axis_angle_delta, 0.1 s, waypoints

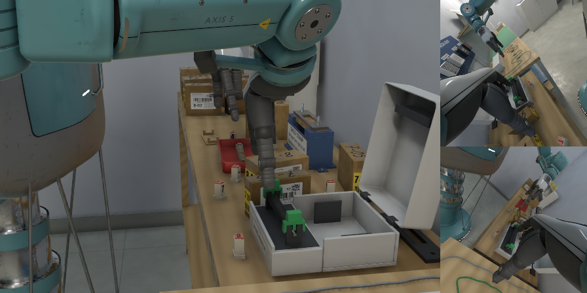R 469 -126 213, 0 1 -100, -27 96 0, 71, tips 15 -12 123, 15 106 124, 6 43 74. L 362 155 212, 1 -1 -100, -47 88 -2, 71, tips 15 12 123, 15 -104 124, 6 -44 74. Base. Camera 554 -715 422, -22 93 -30, 97 22 -2

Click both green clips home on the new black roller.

done
